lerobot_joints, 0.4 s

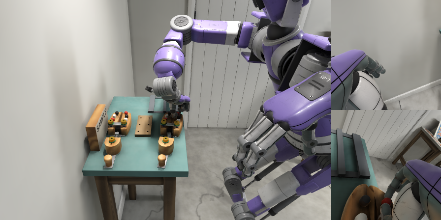R joints 125 18 -120 101 -72 98 25, 388 -122 36, -4 -5 -100, -61 -79 6, 3, tips 18 34 106, 19 59 109, 7 45 63, -10 43 56. L joints 130 120 -55 129 101 -92 21, 269 441 332, 0 0 -100, -98 -18 0, 96, tips 15 12 123, 21 -106 124, 4 -106 125, -13 -107 122. Torso joints 372. Base. Camera 438 709 573, 1 -85 -52, -100 -1 0
{"right_j1.pos": 125.1, "right_j2.pos": 18.0, "right_j3.pos": -120.0, "right_j4.pos": 100.5, "right_j5.pos": -72.4, "right_j6.pos": 97.5, "right_j7.pos": 25.4, "right_grip.pos": 3, "right_thumb_x.pos": 17.6, "right_thumb_y.pos": 33.8, "right_thumb_z.pos": 106.3, "right_index_x.pos": 18.6, "right_index_y.pos": 58.6, "right_index_z.pos": 108.6, "right_middle_x.pos": 6.6, "right_middle_y.pos": 44.7, "right_middle_z.pos": 62.9, "right_ring_x.pos": -10.1, "right_ring_y.pos": 43.3, "right_ring_z.pos": 55.7, "left_j1.pos": 130.2, "left_j2.pos": 120.0, "left_j3.pos": -55.0, "left_j4.pos": 128.8, "left_j5.pos": 101.3, "left_j6.pos": -92.0, "left_j7.pos": 21.0, "left_grip.pos": 100, "left_thumb_x.pos": 15.1, "left_thumb_y.pos": 12.0, "left_thumb_z.pos": 123.1, "left_index_x.pos": 21.1, "left_index_y.pos": -105.7, "left_index_z.pos": 124.2, "left_middle_x.pos": 4.0, "left_middle_y.pos": -106.2, "left_middle_z.pos": 125.3, "left_ring_x.pos": -12.5, "left_ring_y.pos": -106.9, "left_ring_z.pos": 121.5, "t1.pos": 372.3, "forward.pos": 0.0, "left.pos": 0.0, "turn_left.pos": 0.0}

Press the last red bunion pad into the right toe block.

{"right_j1.pos": 125.1, "right_j2.pos": 18.0, "right_j3.pos": -120.0, "right_j4.pos": 100.5, "right_j5.pos": -72.4, "right_j6.pos": 97.5, "right_j7.pos": 25.3, "right_grip.pos": 3, "right_thumb_x.pos": 17.5, "right_thumb_y.pos": 32.7, "right_thumb_z.pos": 106.4, "right_index_x.pos": 18.3, "right_index_y.pos": 59.6, "right_index_z.pos": 108.5, "right_middle_x.pos": 6.6, "right_middle_y.pos": 44.7, "right_middle_z.pos": 62.8, "right_ring_x.pos": -10.1, "right_ring_y.pos": 43.5, "right_ring_z.pos": 56.4, "left_j1.pos": 130.2, "left_j2.pos": 120.0, "left_j3.pos": -55.0, "left_j4.pos": 128.8, "left_j5.pos": 101.3, "left_j6.pos": -91.9, "left_j7.pos": 21.0, "left_grip.pos": 100, "left_thumb_x.pos": 15.1, "left_thumb_y.pos": 12.0, "left_thumb_z.pos": 123.1, "left_index_x.pos": 21.1, "left_index_y.pos": -105.7, "left_index_z.pos": 124.2, "left_middle_x.pos": 4.0, "left_middle_y.pos": -106.2, "left_middle_z.pos": 125.3, "left_ring_x.pos": -12.5, "left_ring_y.pos": -106.9, "left_ring_z.pos": 121.5, "t1.pos": 372.3, "forward.pos": 0.0, "left.pos": 0.1, "turn_left.pos": 0.0}
